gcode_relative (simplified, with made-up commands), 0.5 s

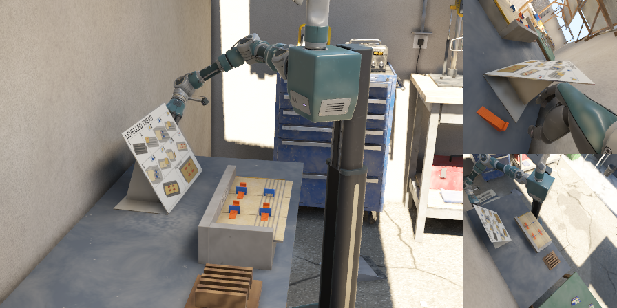R 410 -509 132, 42 12 -90, 27 93 25, 47, tips 15 16 125, 23 78 126, 7 78 125, -10 41 66, -21 39 59. Base. Camera 949 1682 809, -33 -89 -32, -94 34 1

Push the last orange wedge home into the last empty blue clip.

G91 G1 X0.6 Y-0.3 Z-68.5 A0.3 B0.0 C-0.5 S47.2
